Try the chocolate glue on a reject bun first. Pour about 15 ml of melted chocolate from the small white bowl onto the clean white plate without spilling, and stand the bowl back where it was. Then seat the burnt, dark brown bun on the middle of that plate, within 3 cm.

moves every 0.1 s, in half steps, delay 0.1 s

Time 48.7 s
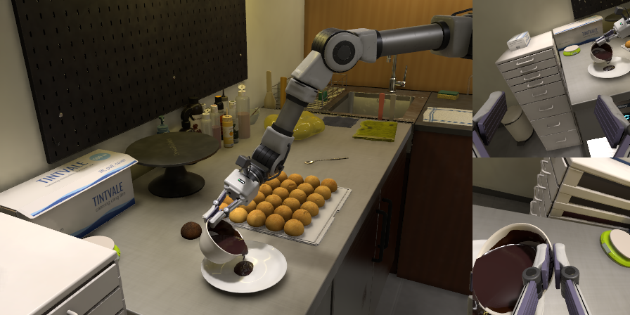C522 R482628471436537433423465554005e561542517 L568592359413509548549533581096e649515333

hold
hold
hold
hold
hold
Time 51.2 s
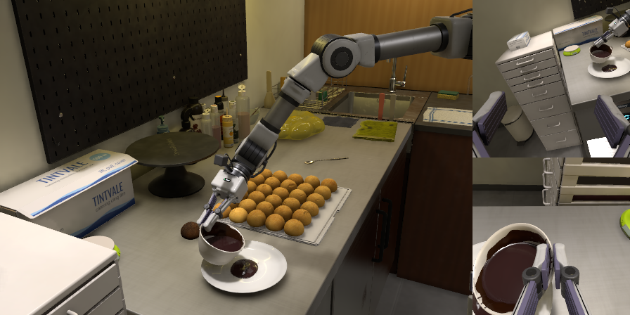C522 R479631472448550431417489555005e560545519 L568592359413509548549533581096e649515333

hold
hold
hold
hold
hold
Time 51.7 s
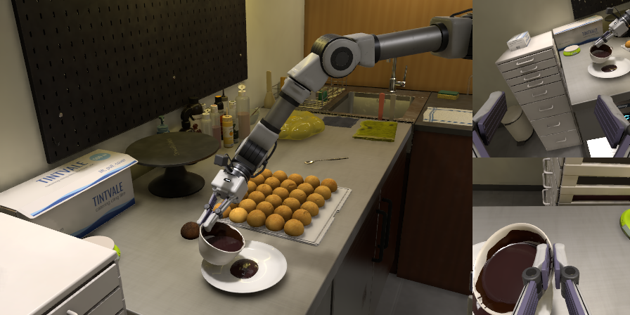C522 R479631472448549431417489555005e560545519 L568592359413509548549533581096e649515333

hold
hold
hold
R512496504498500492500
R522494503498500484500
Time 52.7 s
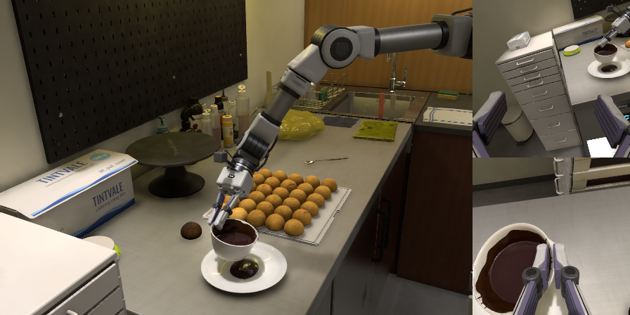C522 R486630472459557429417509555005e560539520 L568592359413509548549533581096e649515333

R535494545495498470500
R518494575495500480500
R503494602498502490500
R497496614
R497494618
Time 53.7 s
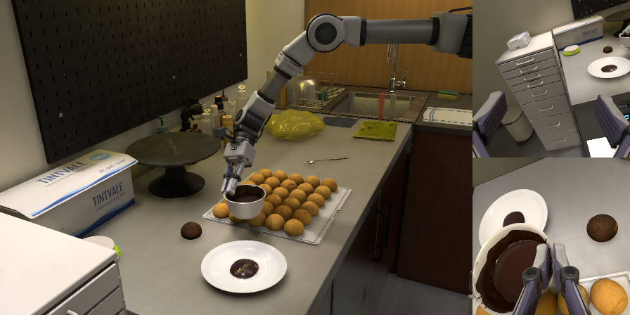C522 R491629510470562427421527555005e560535549 L568592359413509548549533581096e649515333

R511496618500508500500
R515496618500510500500
R517496618500512500500
R517496618500514500500
R517498618500516498500
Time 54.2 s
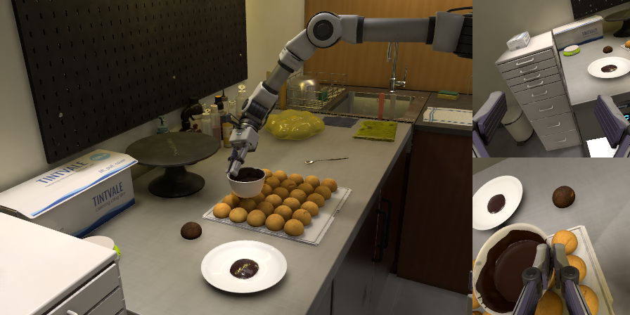C522 R494628542465561430426527561005e565535569 L568592359413510548549533581096e648515333

R520500619500518498500
R522500619500520500500
R520500619500524500500
R520498619500528500500
R516498620500532500500
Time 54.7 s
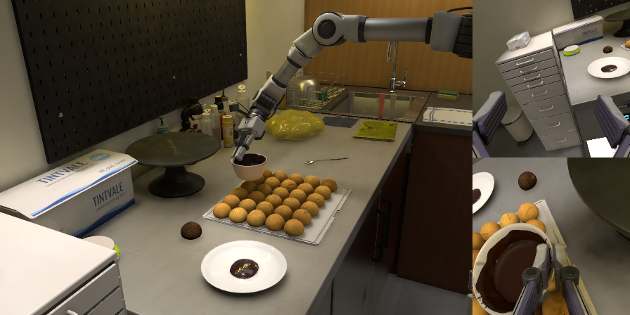C522 R498629569455562435435528571005e573537585 L568592360413510548549533581096e648515333

R513498618500534500500
R507498612500536500500
R503496606498538500500
R499496596500538500500
R497496588500538500500
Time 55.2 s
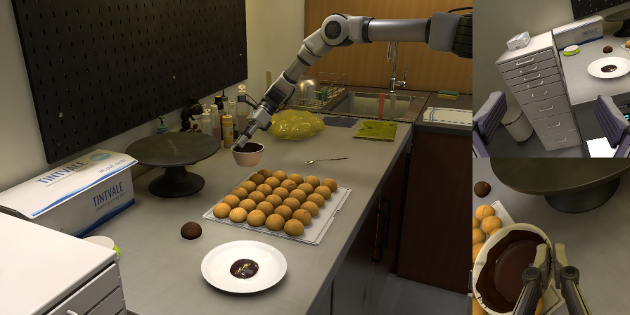C522 R500629601438561452460528587005e582540597 L568592360413510548549533581096e648515333

R494494582500540500500
R492494576500538500500
R490492570500538500500
R488494566502538500500
R488496562500540500500
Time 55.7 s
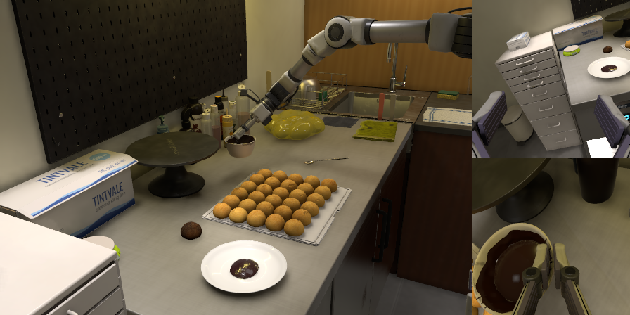C522 R498629622426562474490528595005e585542601 L568592360413510548549533581096e648515333

R490504554500538500500
R491532540500528500500
R495564524500518500500
R498570508
R500556498500504500500
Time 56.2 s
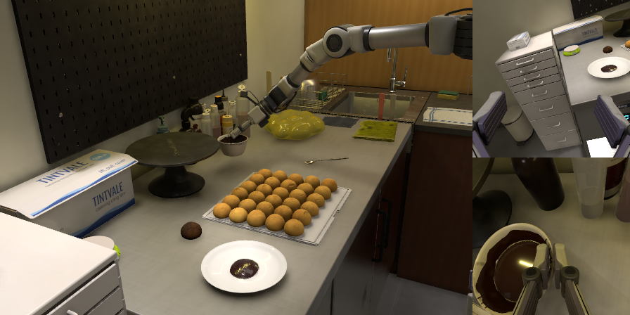C522 R496635635422562495515528595005e583550597 L568592360413510548548533581096e648515333

R502536494
R504524494
R506510494
R506502496
hold
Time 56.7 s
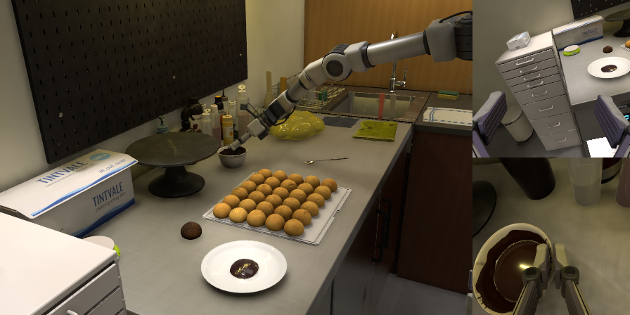C522 R495645635422562496517527595005e582563593 L568592360413510548549533581096e648515333

hold
hold
hold
hold
R502500496500500500539
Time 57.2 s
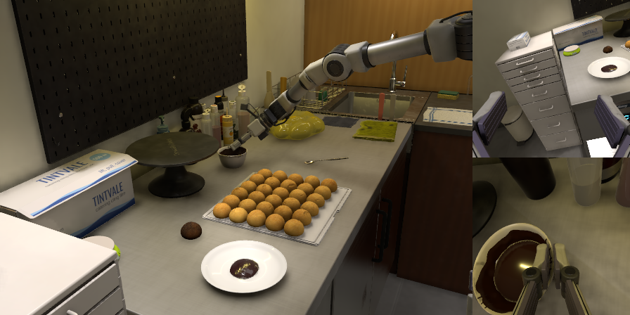C522 R495645635421562496517527595005e582563593 L568592360413510548549533581096e648515333

hold
hold
hold
L504498500
hold
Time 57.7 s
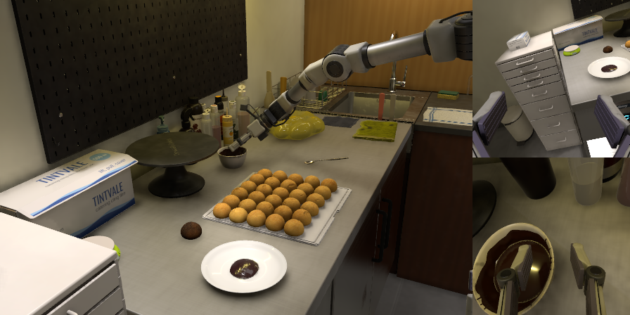C522 R495646635422562496517527595045e582564592 L567592360413510548549533581096e648515333

R506490504
R512476516502502500500
R523456525504504500500
R541434529504506500500
R546424505502502500500
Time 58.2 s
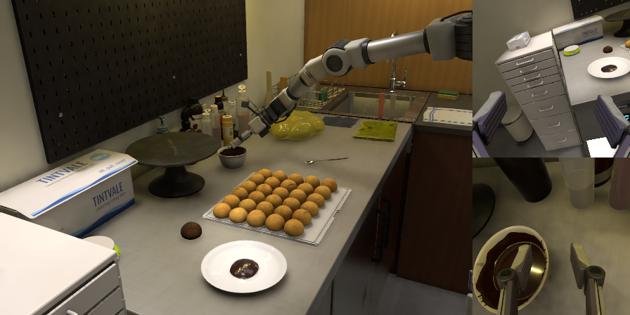C522 R497642638422562498519526595045e583558595 L567592360413510548549533581096e648515333

R529430455498494500500
R497440412496486502535
R467448395496482502500
R449454395498484504500
R443454398498484504500
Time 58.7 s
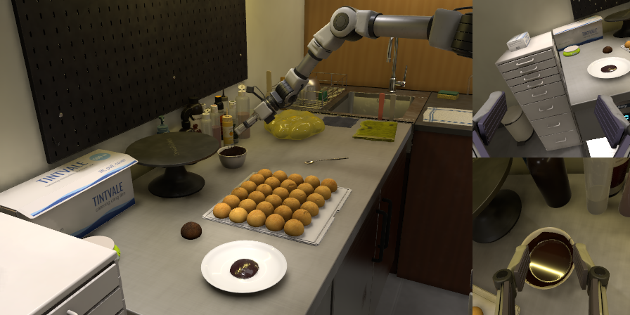C522 R501628629421561495515527595051e589535604 L568592360413509548548533581096e648515333

R447450402496486504500
R453444401496488506500
R459442401496488506500
R461440399496488506500
R461440399498488506500
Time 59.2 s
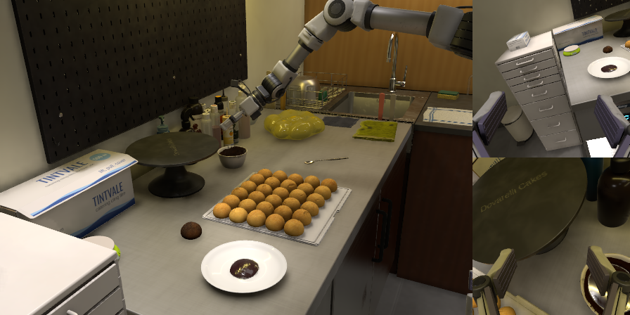C522 R487616605420558485503529596080e582526596 L568592360413510548549533581096e648515333

R465440399498486506500
R469442399500486506500
R473444397502486504500
R477454393506486502500
R477466387510484502500
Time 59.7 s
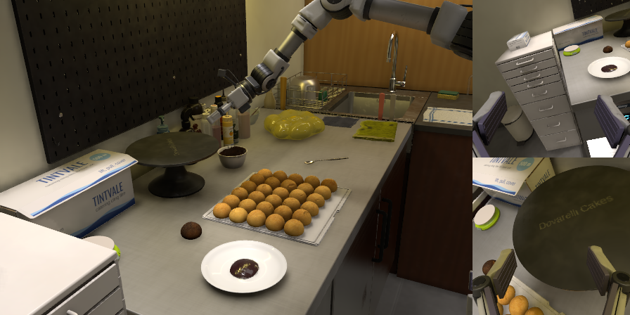C522 R477601577420554475490529595080e577516585 L568592360413510548549533581096e648515333

R477486385514482500500
R479512387516482498500
R483534390518482497500
R489552396520482497500
R495564402520482495500
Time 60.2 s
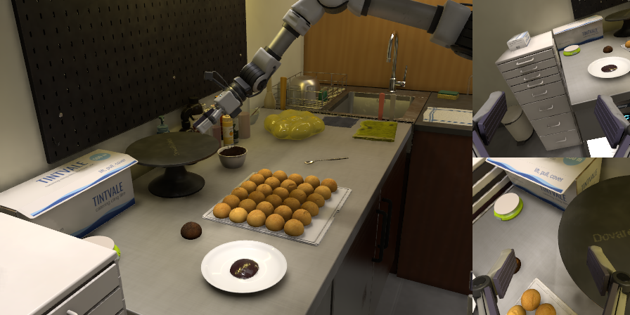C522 R470600549425559471477517596080e568512565 L568592359413510548548533581096e648515333

R503574408516484496500
R507578410514484496500
R511578414514484496500
R518578417512484496500
R522576423510486496500
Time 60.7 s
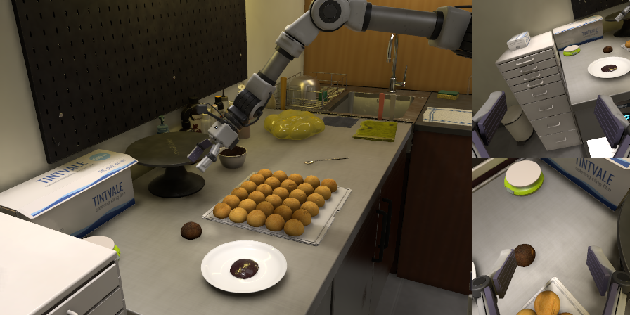C522 R470616527431566470465506593080e561524544 L568592359413510548548533581096e649515333

R524570431508488496500
R520554447506490496500
R517534467
R512514486
hold
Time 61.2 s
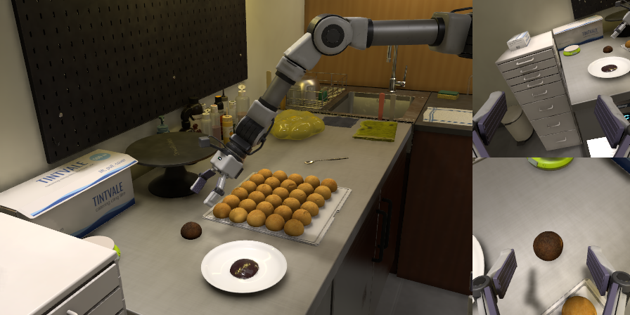C522 R474634510437571468455500589080e559535532 L568592359413510548549533581096e649515333

hold
hold
R498514498
R490532494
R482552489
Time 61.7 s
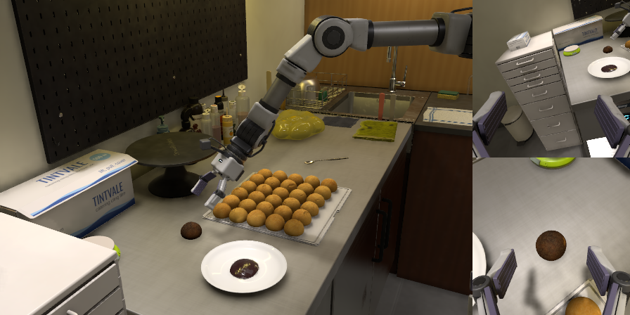C522 R474635509437571468455500589080e559536531 L568592359413509548548533581096e649515333

R474562487
R476560487
R480550493
R486536494500500502500
R492528496
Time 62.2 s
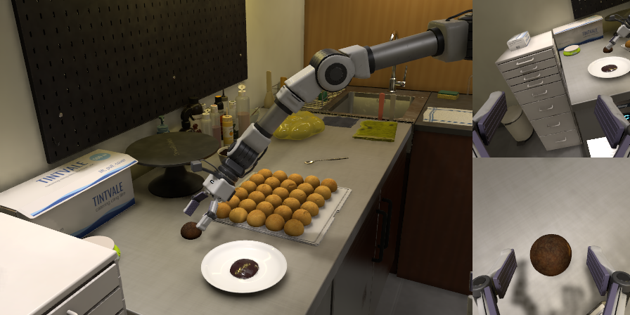C522 R467649506437571468455501589080e561558528 L568592359413510548549533581096e649515333

R498516498
hold
hold
hold
hold
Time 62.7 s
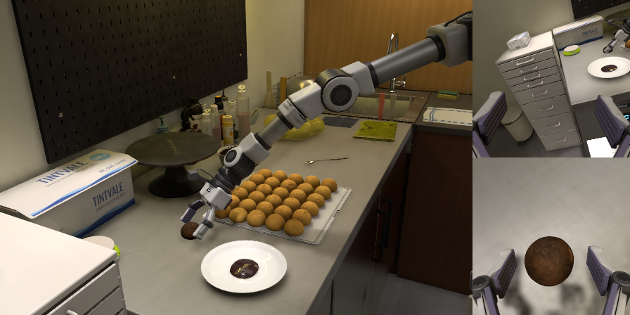C522 R465654505437571468455500589080e564569528 L568592359413509548549533581096e649515333

hold
R508496502500500500470
hold
hold
hold
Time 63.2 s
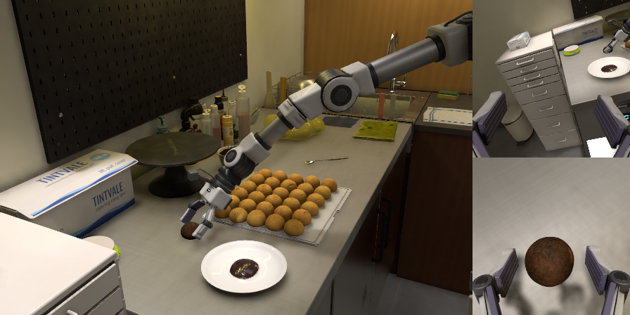C522 R465654505437571468455500589077e564569528 L568592359413509548549533581096e649515333

hold
hold
hold
hold
hold
